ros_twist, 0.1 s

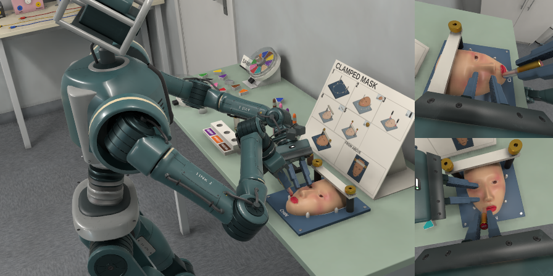R 444 -54 100, 42 8 -91, 21 -98 1, 15. L 507 -22 62, 10 -72 -68, -99 -11 -2, 26. Base. Camera 64 -1430 1024, 11 87 -47, 98 -18 -11

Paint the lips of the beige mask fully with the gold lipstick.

right_twist: {linear: {x: -0.042, y: -0.013, z: 0.063}, angular: {x: 0.00, y: 0.00, z: 0.00}}
right_gripper: {position: 0.000}
left_twist: {linear: {x: 0.000, y: 0.000, z: 0.000}, angular: {x: 0.00, y: 0.00, z: 0.00}}
left_gripper: {position: 0.026}
cmd_vel: {linear: {x: 0.000, y: 0.000}, angular: {z: 0.00}}
